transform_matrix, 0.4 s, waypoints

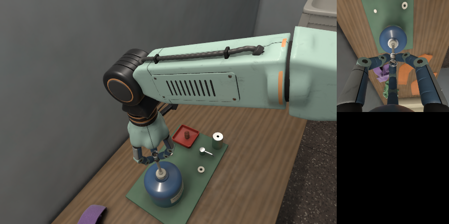R 559 -94 240, 1 0 -100, -54 84 0, 15, tips 0 -15 146, 13 7 146, -14 8 146. Camera 397 159 706, 26 -63 -73, -96 -26 -12
matrix: -0.844 -0.537 0.007 0.559 -0.537 0.844 0.000 -0.094 -0.006 -0.003 -1.000 0.240; gripper: 0.015; thumb: 0.000 -0.015 0.146; index: 0.013 0.007 0.146; middle: -0.014 0.008 0.146

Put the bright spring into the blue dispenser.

matrix: -0.847 -0.531 0.000 0.559 -0.531 0.847 -0.004 -0.094 0.002 -0.003 -1.000 0.214; gripper: 0.000; thumb: 0.000 -0.007 0.143; index: 0.003 0.002 0.140; middle: -0.003 0.001 0.141
